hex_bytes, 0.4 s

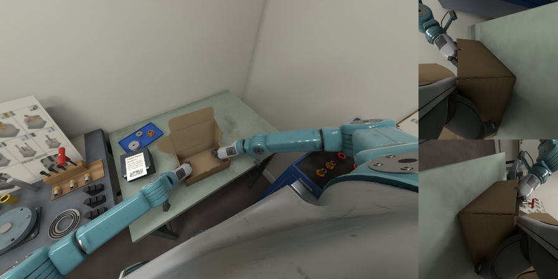R 50 592 387, -27 74 61, -92 -1 -39, 15, tips 15 31 125, 21 61 126, 4 61 125. L -133 596 295, -32 74 58, -86 2 -50, 4, tips 10 -36 123, 21 -54 123, 4 -56 123. Base. Head -26 52. Camera 615, 0 79 62, 100 0 0

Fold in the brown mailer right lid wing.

84B803865800800800FFF81289D7C57F879A7D68007D67E7800800800800800800FFF7CF89B84C8067B88237FE7DE813800800800800800
